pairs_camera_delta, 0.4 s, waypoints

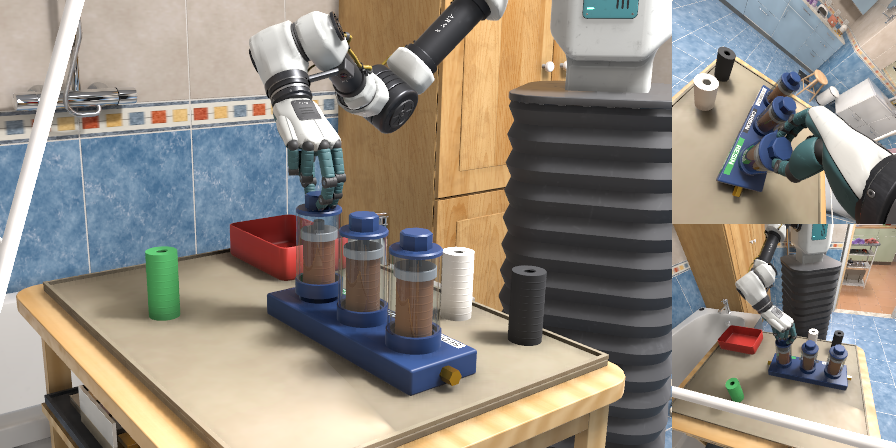R -24 -40 1134, 0 97 26, 46 23 -86, 30, tips 13 24 124, 24 69 125, 6 69 125, -10 41 59, -21 40 54. Base. Camera 1244, 0 -97 -25

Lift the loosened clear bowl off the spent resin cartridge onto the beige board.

position x=+0 y=-1 z=+0 rotation rx=+0.0 ry=-15.4 rz=-4.1 grip=-15 thumb thumb_x=+5 thumb_y=+23 thumb_z=-7 index index_x=-1 index_y=-12 index_z=-3 middle middle_x=-1 middle_y=-11 middle_z=-4 ring ring_x=+0 ring_y=+2 ring_z=-4 little little_x=+0 little_y=+1 little_z=-2 | base forward=+0 left=+0 turn_left=+0.0
